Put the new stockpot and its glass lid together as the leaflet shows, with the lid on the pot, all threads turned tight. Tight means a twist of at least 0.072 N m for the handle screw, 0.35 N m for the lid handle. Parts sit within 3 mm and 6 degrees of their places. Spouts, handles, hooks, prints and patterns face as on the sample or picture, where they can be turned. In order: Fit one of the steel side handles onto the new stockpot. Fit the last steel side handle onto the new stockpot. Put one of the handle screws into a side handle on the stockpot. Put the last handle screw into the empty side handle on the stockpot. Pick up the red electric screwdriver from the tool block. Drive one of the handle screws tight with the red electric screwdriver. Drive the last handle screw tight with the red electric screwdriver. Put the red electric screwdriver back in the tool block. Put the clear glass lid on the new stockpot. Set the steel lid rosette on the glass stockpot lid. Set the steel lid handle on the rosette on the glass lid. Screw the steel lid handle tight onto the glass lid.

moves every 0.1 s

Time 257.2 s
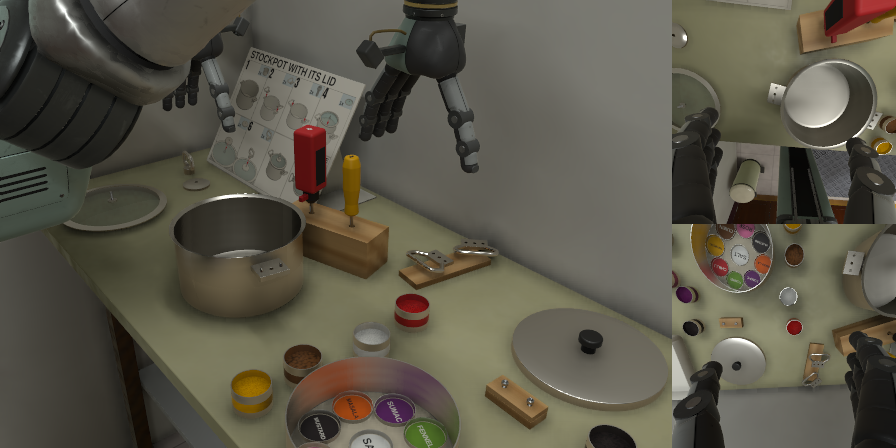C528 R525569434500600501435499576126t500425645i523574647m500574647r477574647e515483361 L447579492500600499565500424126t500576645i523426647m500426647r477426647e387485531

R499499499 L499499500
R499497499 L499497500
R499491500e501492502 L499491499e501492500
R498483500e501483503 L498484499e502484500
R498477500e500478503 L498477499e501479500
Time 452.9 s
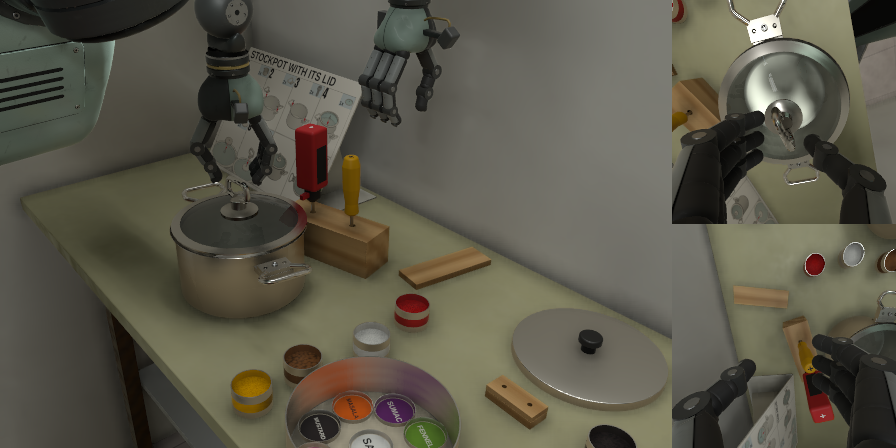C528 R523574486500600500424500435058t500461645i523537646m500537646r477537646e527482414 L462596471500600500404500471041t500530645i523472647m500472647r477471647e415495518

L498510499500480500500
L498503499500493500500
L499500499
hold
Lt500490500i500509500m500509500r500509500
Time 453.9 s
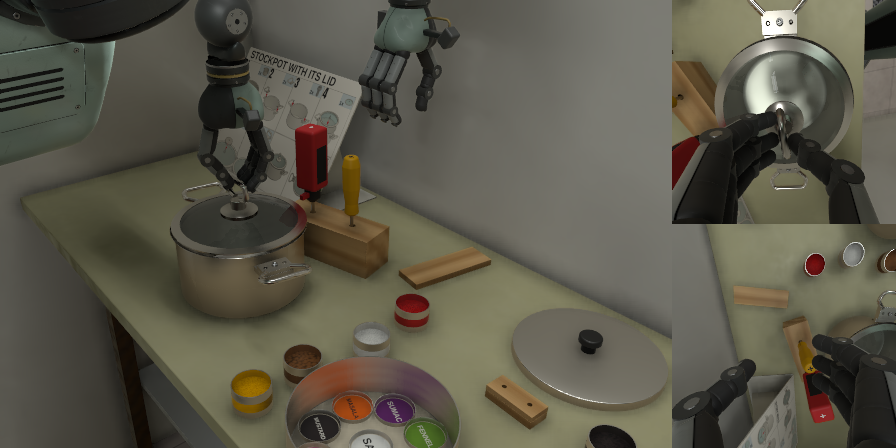C528 R523574486500600500424500435058t500461645i523537646m500537646r477537646e527482414 L461598471500600500408500460008t500513646i523484648m500487646r477485648e415497519

Lt500493498i500514496m500510497
Lt500490497i500514496m500514496
Lt500487496i500515495m500514495
Lt500484494i500515494m500515494
Lt500481492i500517492m500517492
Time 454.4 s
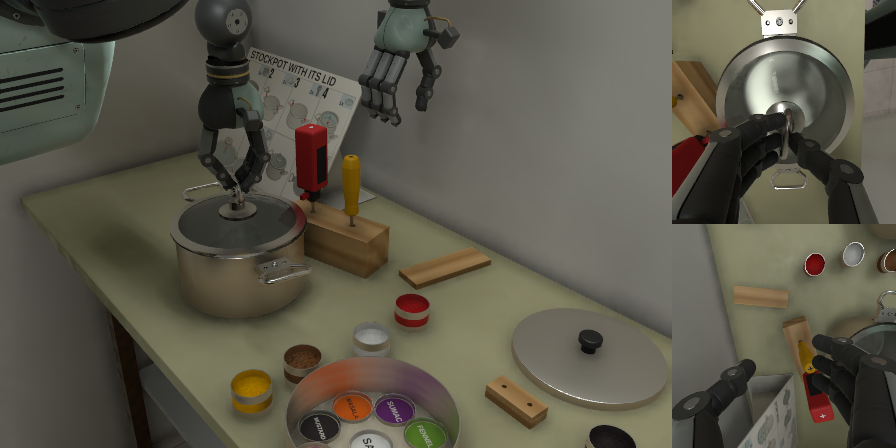C528 R523574486500600500424500435058t500461645i523537646m500537646r477537646e527482414 L461598471500600500408500460003t500513646i523493647m500492646r477488647e415497519

Lt500479490
hold
hold
Lt500493497i500501500m500502500r500503499
L499498499t500481491i500507497m500508497r500509496
Lt500471483i500514493m500515493r500515493
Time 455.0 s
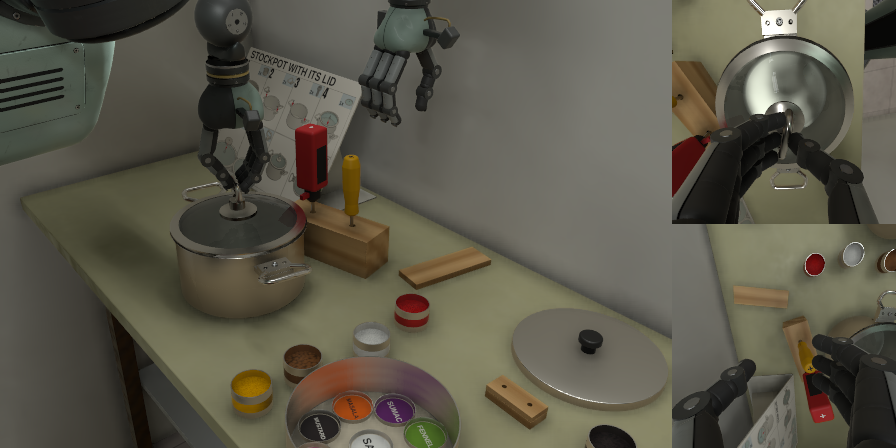C528 R523574486500600500424500435058t500461645i523537646m500537646r477537646e527482414 L461598471500600500408500460004t500512646i523493647m500490647r477488647e415497519

Lt500466478i500519490m500519490r500517492
Lt500467479r500515494
Lm500519491
Lt500468480
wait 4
L499498499
L499497499
hold
hold
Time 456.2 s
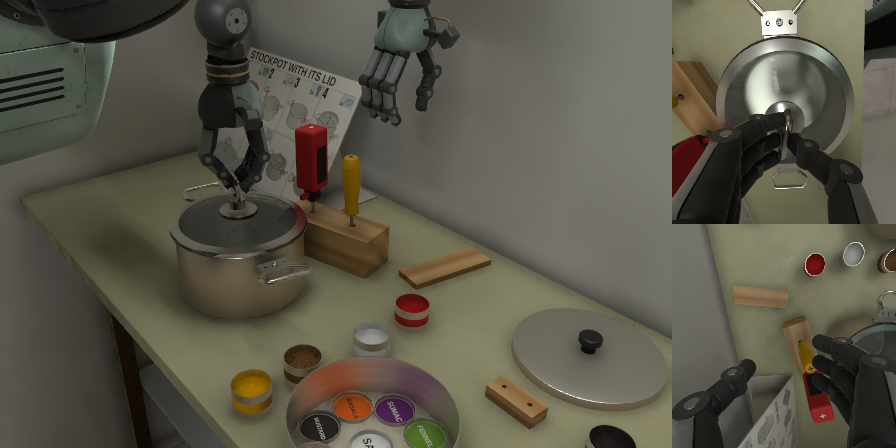C528 R523574486500600500424500435058t500461645i523537646m500537646r477537646e527482414 L461598471500600500408500460003t500511646i523493647m500491647r477490646e415497519

hold
L499500499500513500500
L499501499500529500500i500520489r500514494
L499500498500543501500
L498500498500553501500e504490496
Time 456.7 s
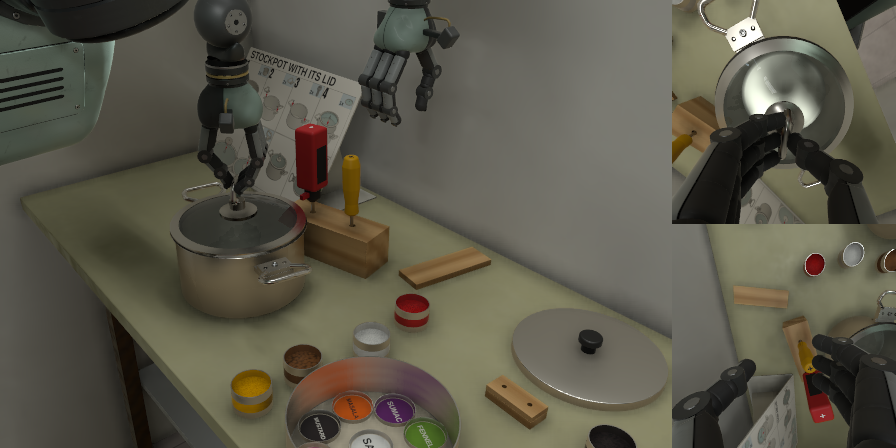C528 R523574486500600500424500435058t500461645i523537646m500537646r477537646e527482414 L461598471500600500400500508003t500511646i523493647m500491647r477490646e416496518

L499500498500557501500
L499500499500558501500
L499500499500560501500e502490497
L499500499500559501500
L499502499500558501500e504491495
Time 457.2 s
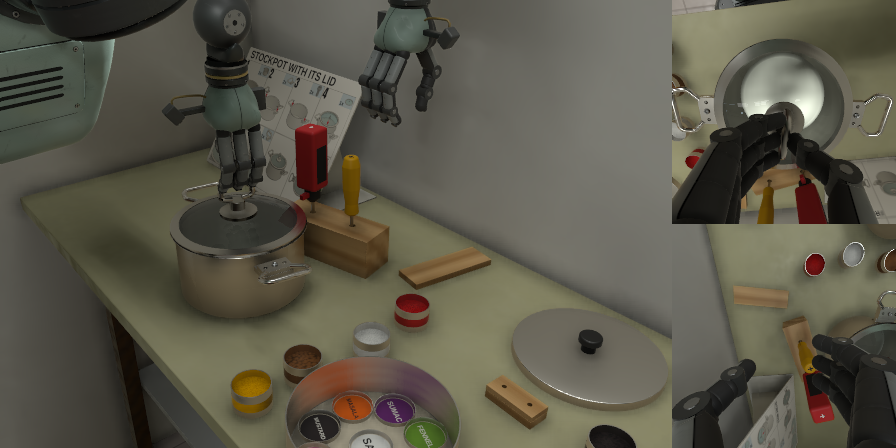C528 R523574486500600500424500435058t500461645i523537646m500537646r477537646e527482414 L461598470500600500451500587003t500511646i523493647m500491647r477490646e417490516

L499505499500559501500
L499507499500559501500
L499509499500559501500e507495494
L499509500500560501500t500467479i500517492m500517492r500515493e508492492
L499509500501558501500
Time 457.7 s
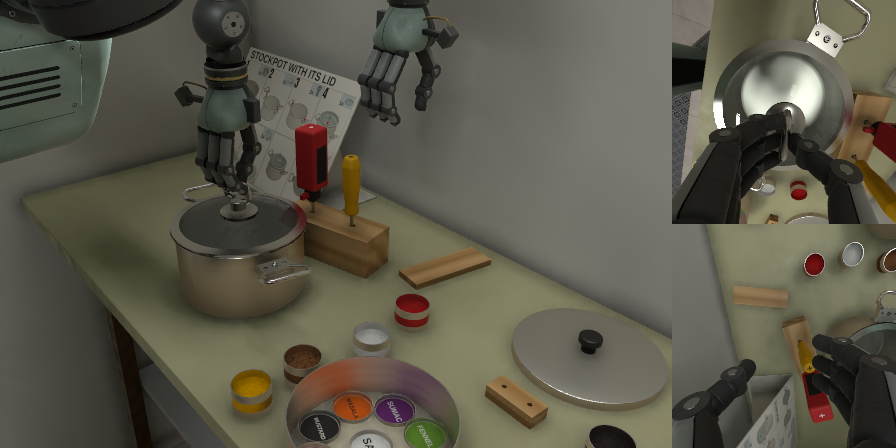C528 R523574485500600500424500435058t500461645i523537646m500537646r477537646e527482414 L461599470500600500565500576002t500511645i523492646m500491646r477491645e419484513

L499509501501559501500
L499508501500558501500
L499508501500549501500e507496493
L499508501501536501500
L499508500501520500500
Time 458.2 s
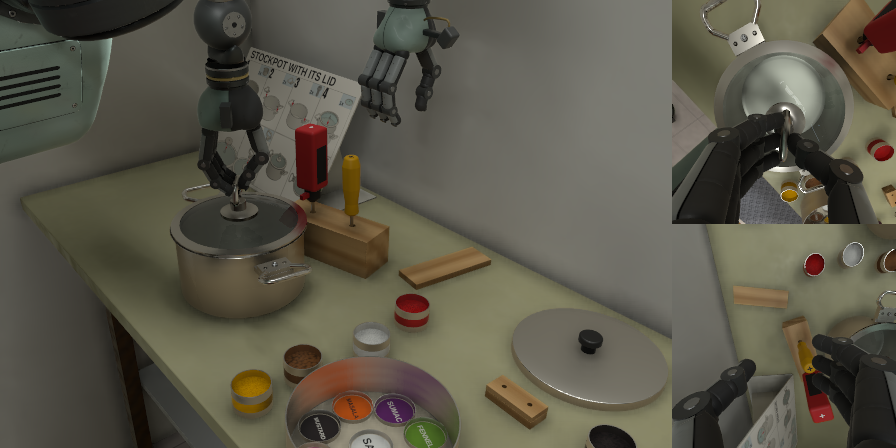C528 R523574485500600500424500435058t500461645i523537646m500537646r477537646e526482414 L461599470500600500600500500002t500511645i523492646m500491646r477491645e421479510

hold
hold
hold
L499508500500514500500
L500508500500529501500
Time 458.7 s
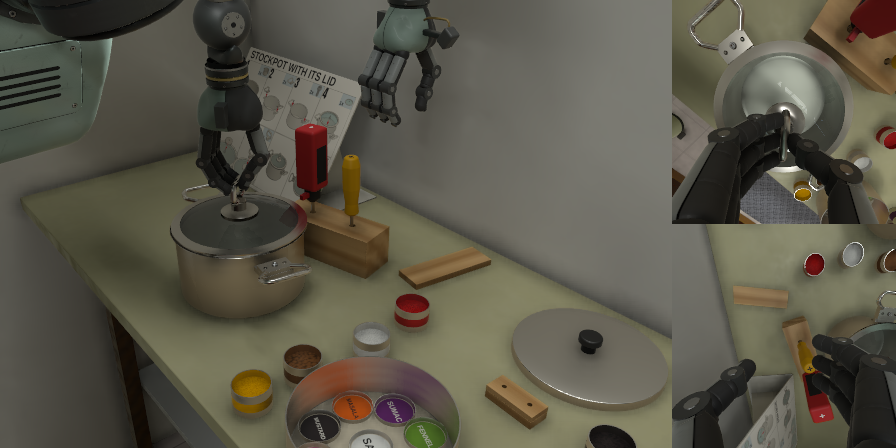C528 R523574485500600500424500435058t500461645i523537646m500537646r477537646e526482414 L461599470500600500598500482002t500511645i523491647m500491646r477491645e421478509

L500508500500534501500
L500508500500532500500
L499508500500520500500e505501496
hold
hold
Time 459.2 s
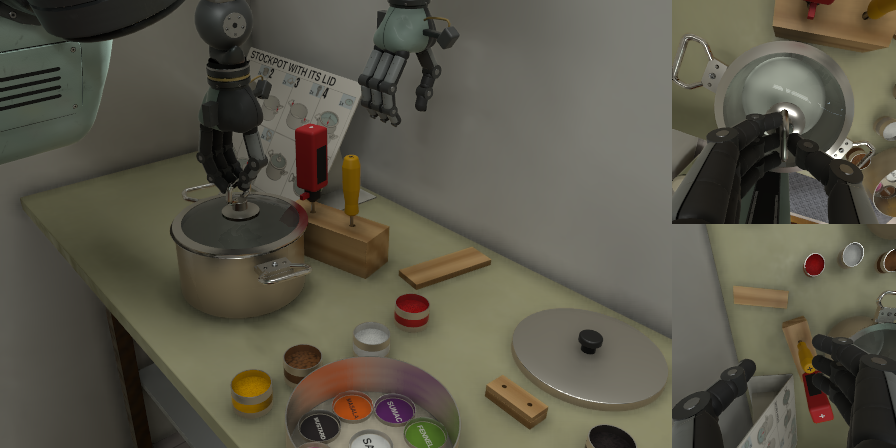C528 R523574485500600500424500435058t500461645i523537646m500537646r477537646e526482414 L462599470500600501586500448002t500510645i523490647m500491646r477492645e422475507

hold
L499508500499508500500
L499508500499515500500
L499508499500518500500
L499508499500517501500
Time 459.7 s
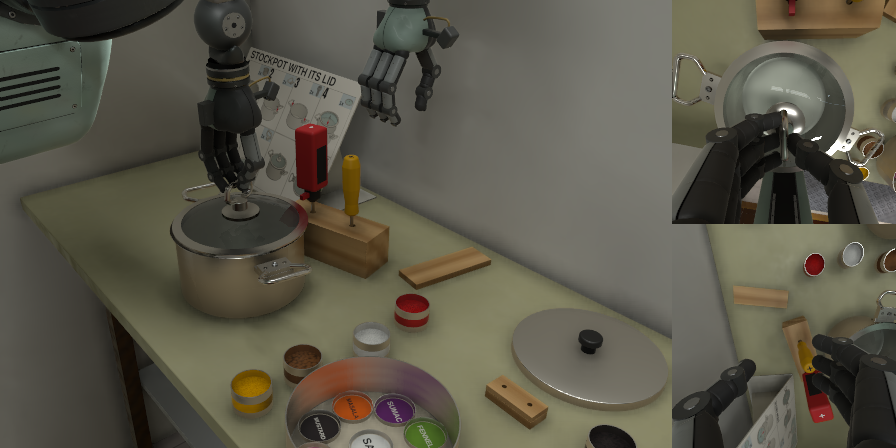C528 R523574485500600500424500435058t500461645i523537646m500537646r477537646e526482414 L462599470501600501573500432002t500510645i523489647m500491646r477493644e423474506

L499508500499510501500
L499508500499504500500
hold
hold
L499508500500508501500
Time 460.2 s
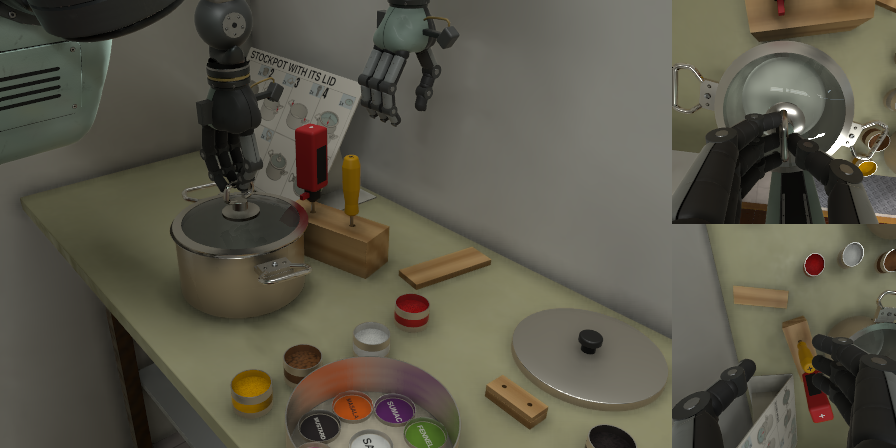C528 R523574485500600500424500435058t500461645i523537646m500537646r477537646e526482414 L462599470500600500568500427002t500510645i523489647m500491646r477493644e423474506

L499508500500515501500e503508502
L499508499499517501500e500513507
L499508499499516500500e500512506
L498508500499511500500e502508502
Le502508502
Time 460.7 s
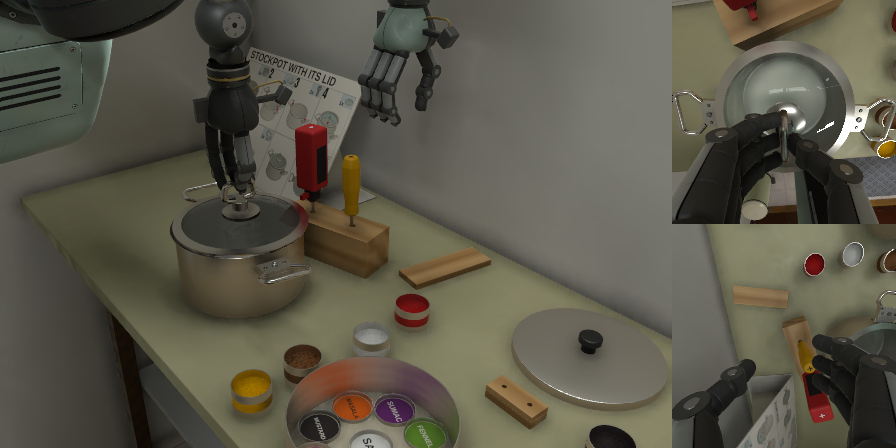C528 R523574485500600500424500435058t500461645i523537646m500537646r477537646e526482414 L462599470501600500548500412002t500510645i523489647m500491646r477493644e423475507

hold
hold
L499509499500507501500
L499510499500514501500
L499510499499517501500
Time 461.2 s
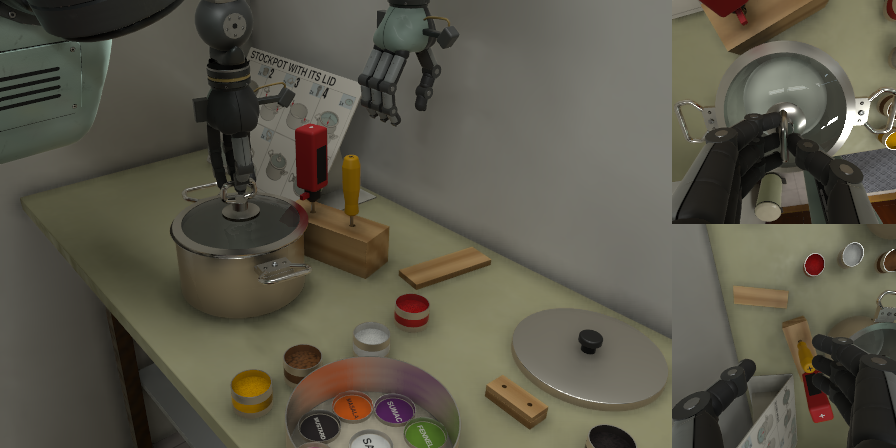C528 R523574485500600500424500435058t500461645i523537646m500537646r477537646e526482414 L462599470500600501539501408002t500510645i523489647m500491646r477493644e423475506

L499510500499516501500
L499510500499510501500
hold
hold
hold
L498511499499505500500
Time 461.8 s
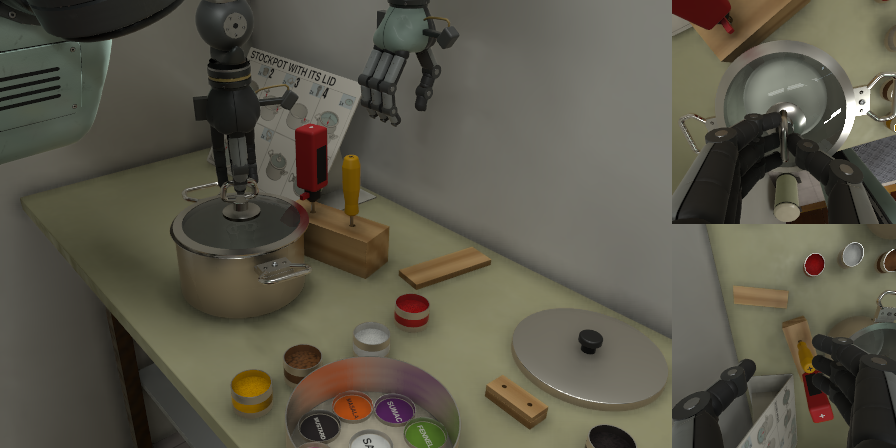C528 R523574485500600500424500435058t500461645i523537646m500537646r477537646e526482414 L462599470500600500525500403002t500510645i523489647m500491646r477493644e423474506

L498512499499510501500e503513504
L498512499500512501500e502517507
L498512499500511501500e503515505
L498512499499508501500
hold
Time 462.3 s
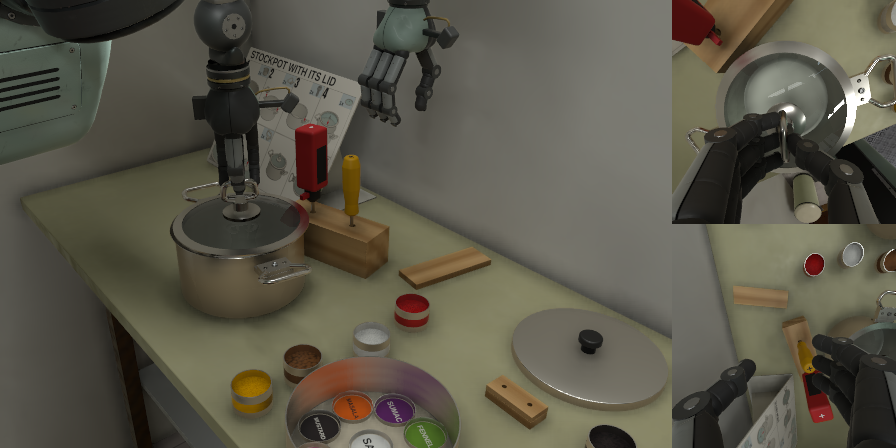C528 R523574485500600500424500435058t500461645i523537646m500537646r477537646e526482414 L462599470501600501509501400002t500510645i523488647m500491646r477494644e422476507

hold
L498512500499506502500
L498512499499512502500
L498512499499514502500
L499512499499513501500
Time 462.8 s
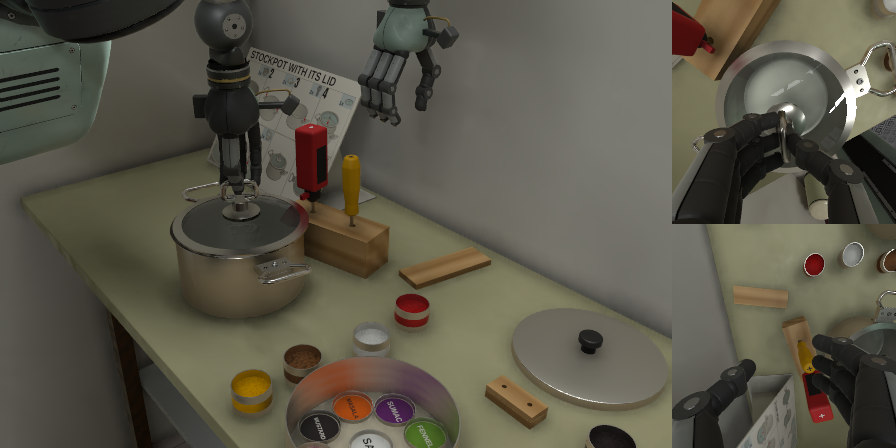C528 R523574485500600500424500435058t500461645i523537646m500537646r477537646e526482414 L462599470501600501496501400002t500510645i523487647m500491646r477495644e423475507

L499512499499508501500
hold
hold
L499504499
L499497499
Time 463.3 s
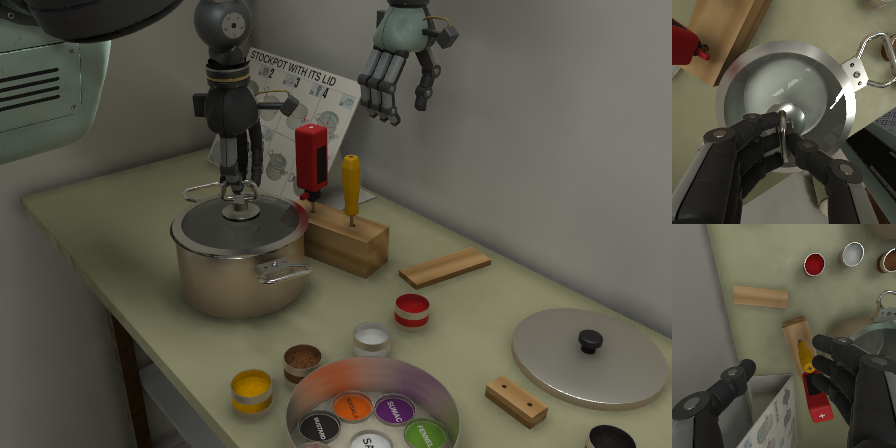C528 R523574485500600500424500435058t500461645i523537646m500537646r477537646e526482414 L462599470501600500490500401002t500510645i523487647m500491646r477495644e422475506

L499497499500501501500
Lt500469480i500519492r500516493
hold
hold
L499498499
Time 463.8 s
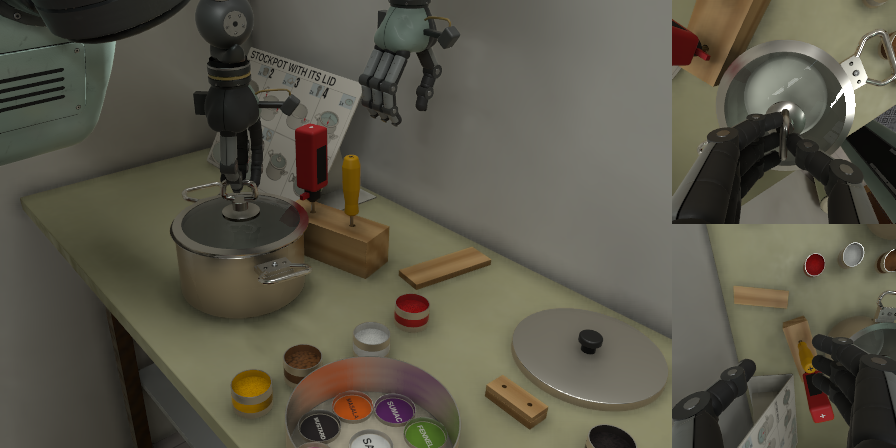C528 R523574485500600500424500435058t500461645i523537646m500537646r477537646e527482413 L462599470500600500489500401002t500510645i523490647m500490647r477491646e423474506

hold
hold
L499499499499491500500
L498499499499478500500r500517491
L497499499500463499500
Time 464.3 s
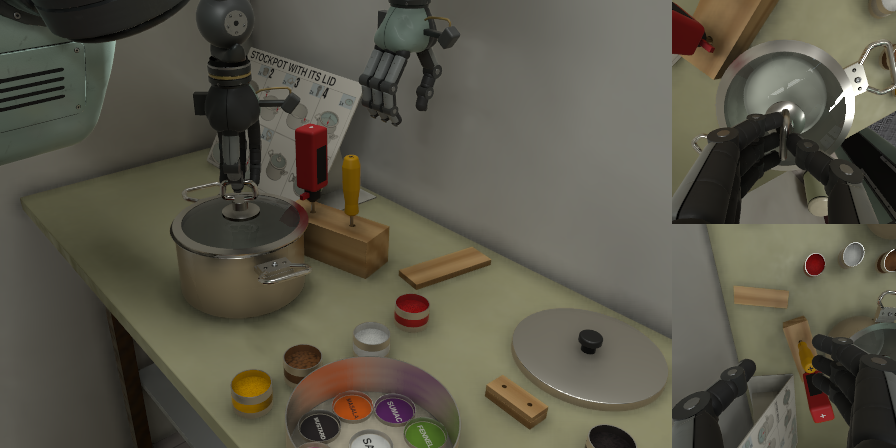C528 R523574486500600500424500435058t500461645i523537646m500537646r477537646e527482414 L462599470500600500504500400002t500510645i523490647m500490647r477491646e422475507

L497499499500450499500e497509507
L498499499500444499500
L499498499500442499500
L498499499499442499500
L498499499499442499500e495511508
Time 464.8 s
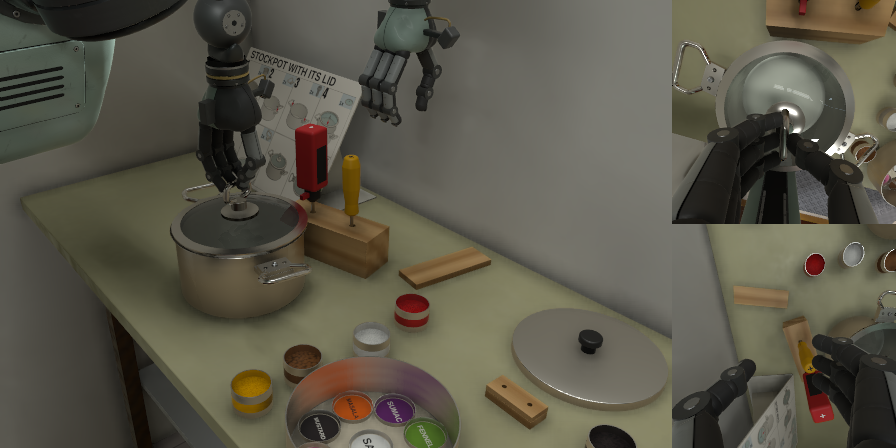C528 R523574486500600500424500435058t500461645i523537646m500537646r477537646e527482414 L462598470500600500581500442002t500510645i523490647m500490647r477492645e420481512

L497499499500444499500
L497499499500442499500
L498499498500443499500e496512507
L498499498500444499500
L499498499500451499500
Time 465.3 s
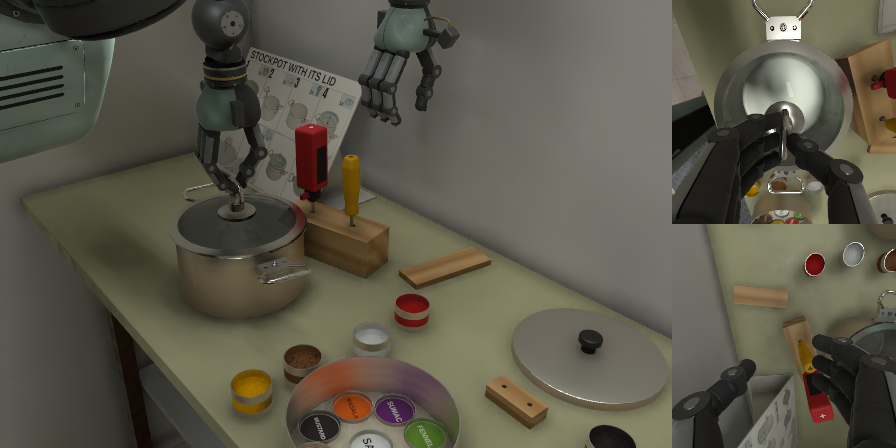C528 R523574486500600500424500435058t500461645i523537646m500537646r477537646e527482414 L461598470500600500585500553002t500510645i523490647m500490647r477491645e418487515

L498499499500461500500e498506503
L499499499500475500500
hold
hold
L501498499
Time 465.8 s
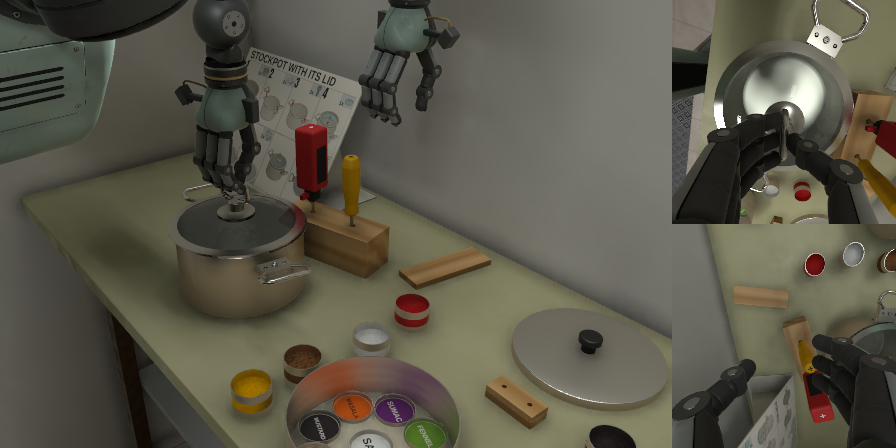C528 R523574486500600500424500435058t500461645i523537646m500537646r477537646e527482414 L461599470499600500559501581002t500510645i523490647m500490647r477491645e418489516

L502499499
L502503499t500469481i500518493r500518491
L500506499
L499510499500505499500
L498513500500510500500
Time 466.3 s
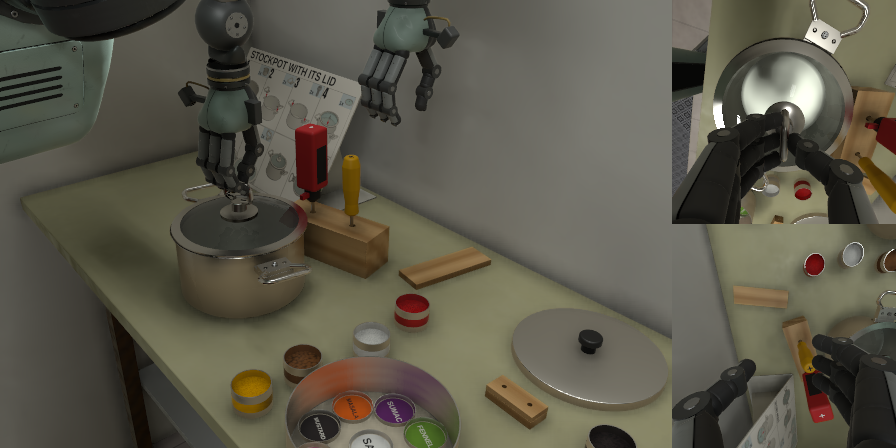C528 R523574485500600500424500435058t500461645i523537646m500537646r477537646e527482414 L462599470500600500561500579002t500511645i523490647m500491646r477492644e418490515

L498513500500517500500t500468480i500520491r500513495
L498512500500521500500
L498512500500516500500
hold
hold
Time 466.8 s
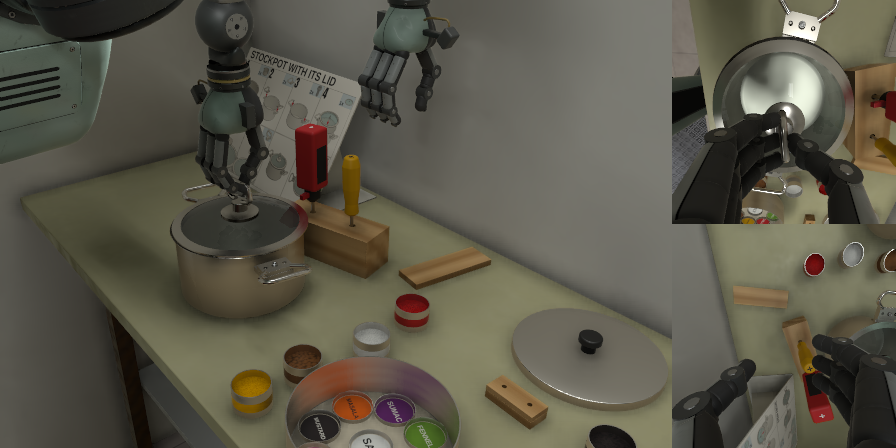C528 R523574485500600500424500435058t500461645i523537646m500537646r477537646e526482414 L462599470500600500578500562001t500510645i523488647m500491646r477494644e419489515

L497512500500510500500
L497512500500516500500
L497512500500513500500
hold
hold
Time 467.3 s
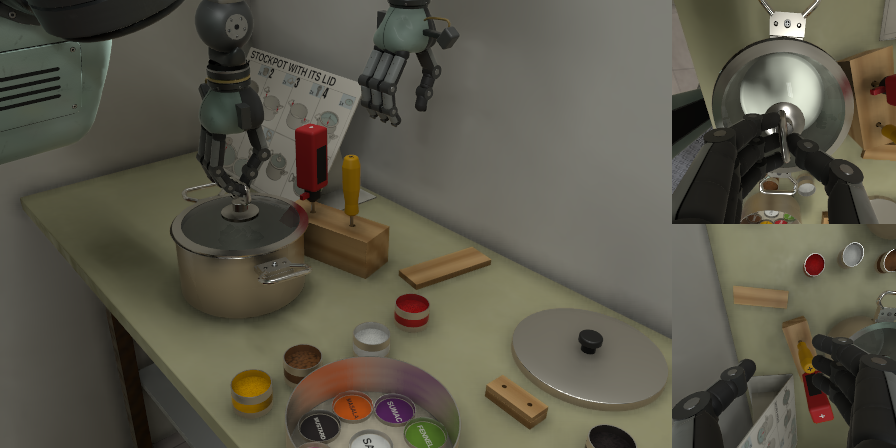C528 R523574485500600500424500435058t500461645i523537646m500537646r477537646e526482414 L462599470500600501586500550001t500510645i523488647m500491646r477495644e419488514

L497504500e500500500
L497497500e499495499
L498497499
Li500520492r500515493
hold
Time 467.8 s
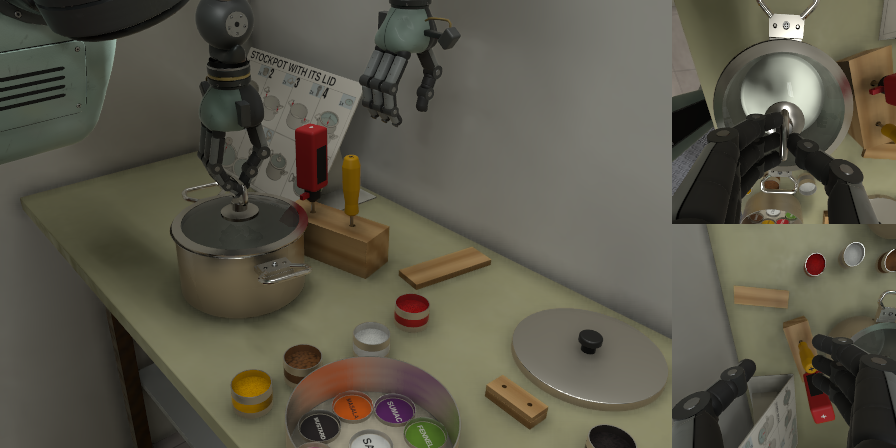C528 R524574486500600500424500435058t500461645i523537646m500537646r477537646e527482414 L462599470500600500587500549002t500511645i523490647m500491647r477492645e419487514

L498498498
hold
hold
Lt500470481i500518492r500515493
Lt500484493i500509497m500509497r500507497
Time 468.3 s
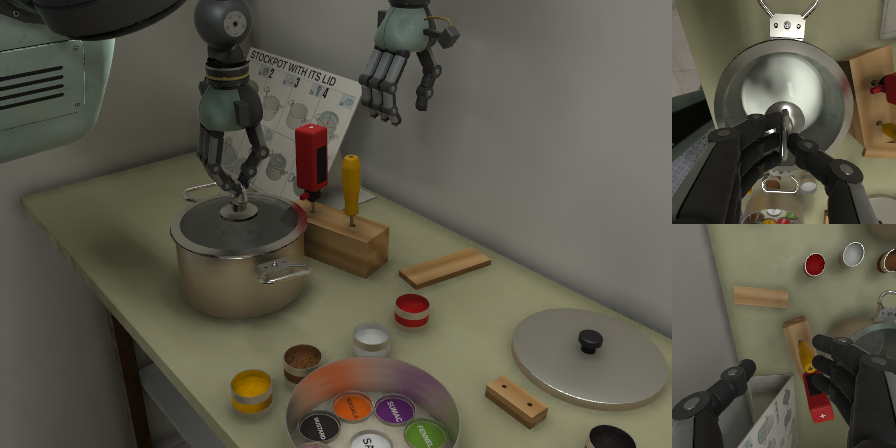C528 R523574486500600500424500435058t500461645i523537646m500537646r477537646e527482414 L462599470500600500587500549002t500511645i523490647m500491647r477492645e419486514

Lt500501500i500501500m500500501r500501500
Li500499500m500499500r500499500
hold
Lt500499499i500499500m500499499r500499500
Lt500500499i500498500m500498499r500498500
Lt500504499i500494499m500495499r500494500
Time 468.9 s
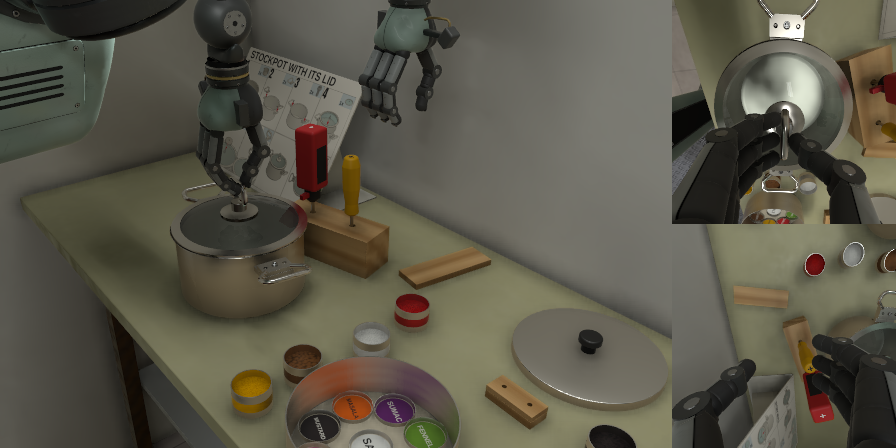C528 R523574486500600500424500435058t500461645i523537646m500537646r477537646e527482414 L462598470500600500587500549008t500514646i523488648m500488647r477489646e419486514

Lt500509499i500491499m500492500r500489500
Lt500511499i500490499m500490500r500487501
Lt500512500i500489500m500489501r500487501
Lt500511500i500489500m500488500r500488501
Lt500512500i500489500m500488500r500488500
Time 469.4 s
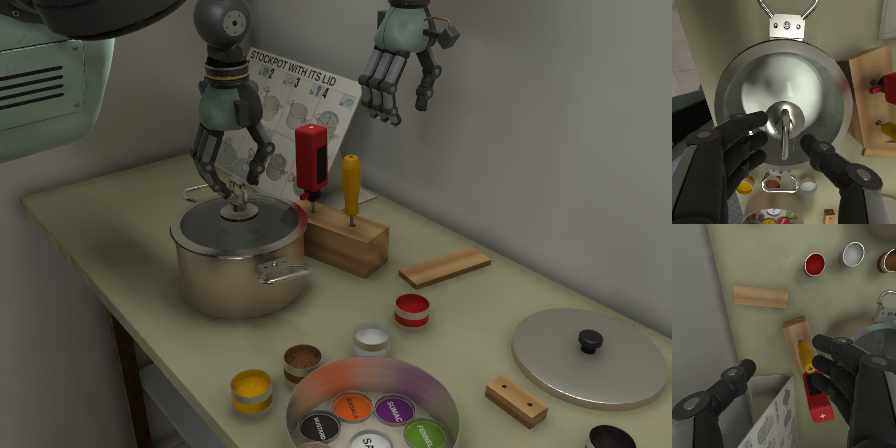C528 R523574486500600500424500435058t500461645i523537646m500537646r477537646e527482414 L462598470500600500587500549036t500528645i523473647m500474647r477473647e419486514

Lt500512500i500489500m500488500r500487500
Lt500511500i500490500m500490500r500490500
Lt500507500r500494500
Lr500498500
hold
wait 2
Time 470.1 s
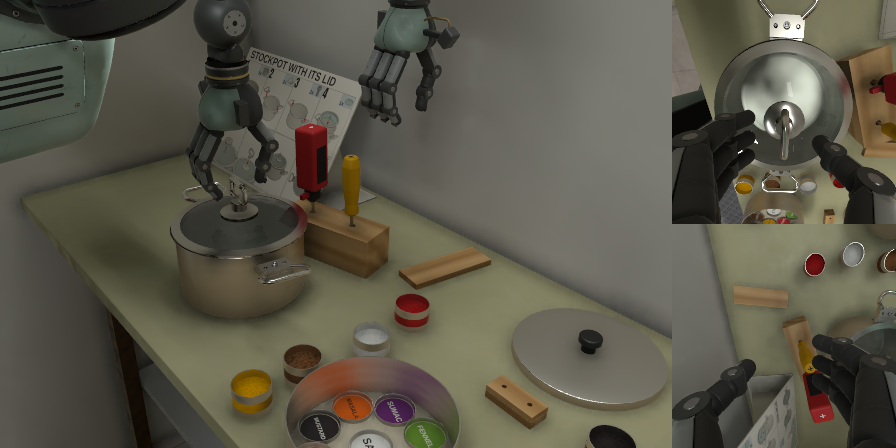C528 R523574486500600500424500435058t500461645i523537646m500537646r477537646e527482414 L462598470500600500587500549059t500539645i523462647m500462647r477462647e419486514

hold
L499499499
L499498499
L499496499
L499495499
L499493499
L499491499
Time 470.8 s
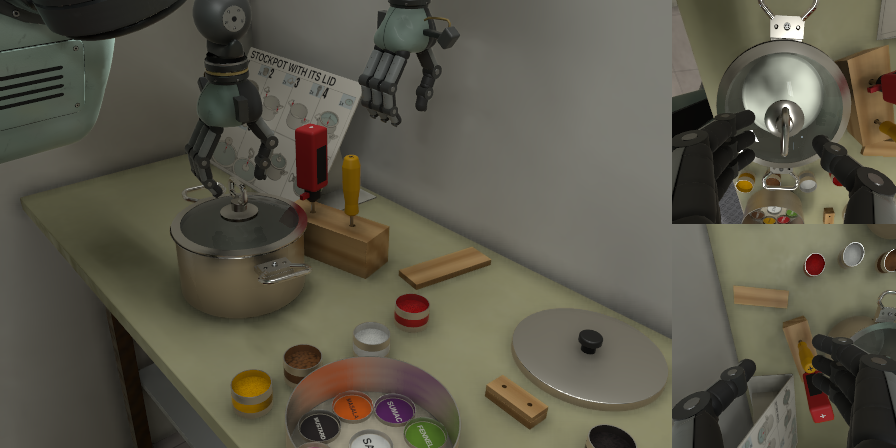C528 R523574486500600500424500435058t500461645i523537646m500537646r477537646e527482414 L462597470500600500587500549059t500539645i523462647m500462647r477462647e418485514

L499480499
L499464498
L495456493
L489456485e487471494
L486462480e489474494
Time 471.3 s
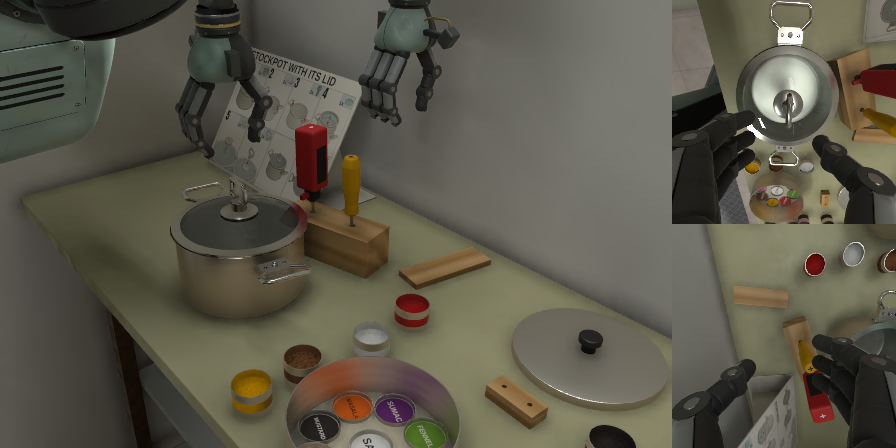C528 R523574486500600500424500435058t500461645i523537646m500537646r477537646e527482414 L459579467501600501587499549059t500539645i523462647m500462647r477462647e412473513

L486470479e492480495
L488479483499500501500
L492487489
L496493494
hold
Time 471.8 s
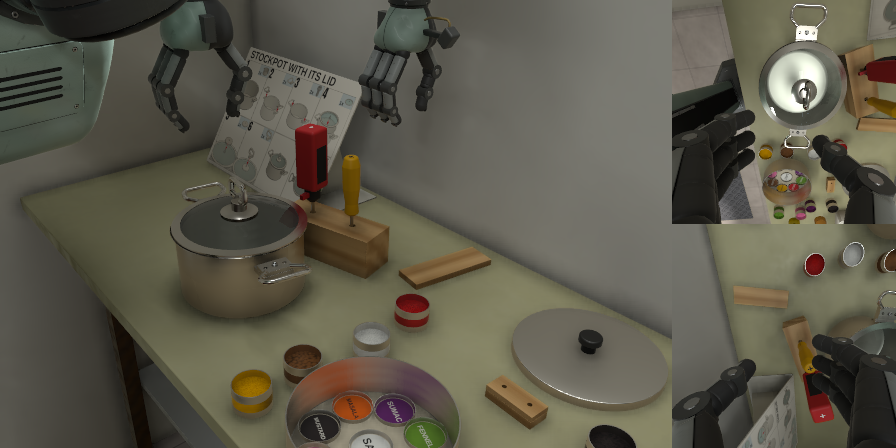C528 R523574486500600500424500435058t500461645i523537646m500537646r477537646e527482414 L454568460500600500587500549059t500539645i523462647m500462647r477462647e410466510

hold
hold
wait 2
L499501499
hold
hold
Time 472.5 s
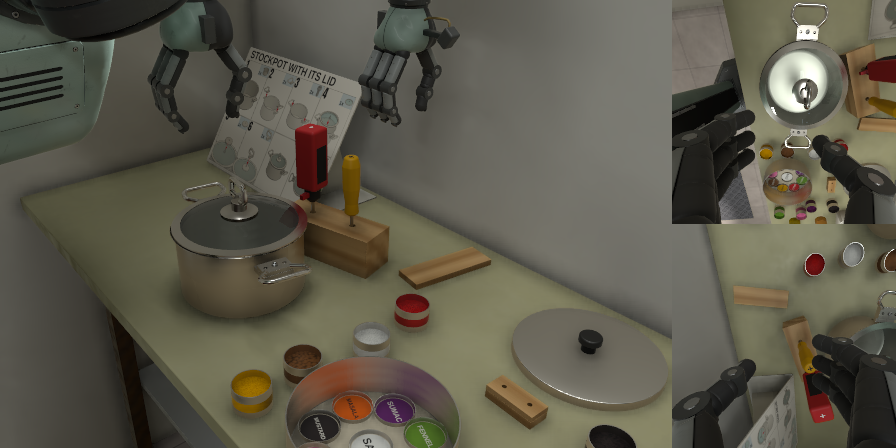C528 R523574486500600500424500435058t500461645i523537646m500537646r477537646e527482414 L454569460500600500587500549059t500539645i523462647m500462647r477462647e410467510

L499499499
hold
hold
hold
hold
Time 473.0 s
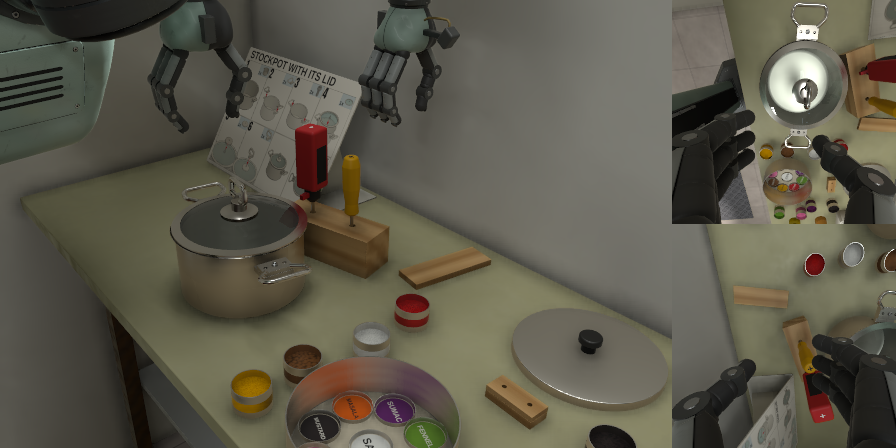C528 R523574486500600500424500435058t500461645i523537646m500537646r477537646e527482414 L454569460500600500587500549059t500539645i523462647m500462647r477462647e410467510

hold
hold
hold
hold
hold
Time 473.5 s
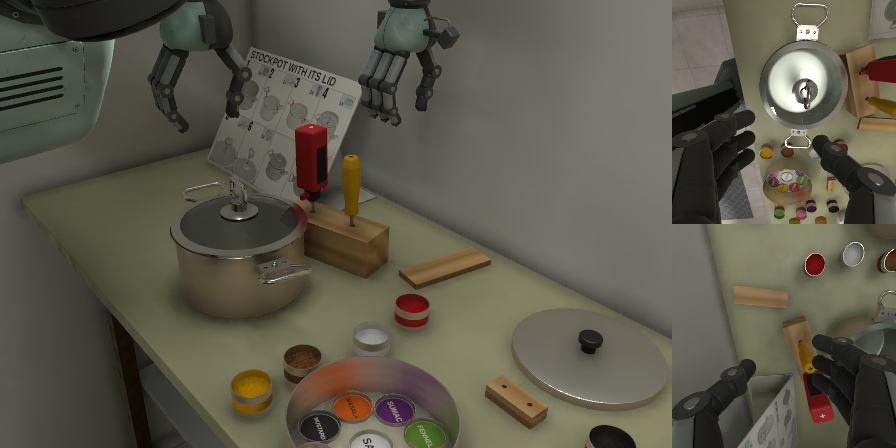C528 R523574486500600500424500435058t500461645i523537646m500537646r477537646e527482414 L454569460500600500587500549059t500539645i523462647m500462647r477462647e410467510

done
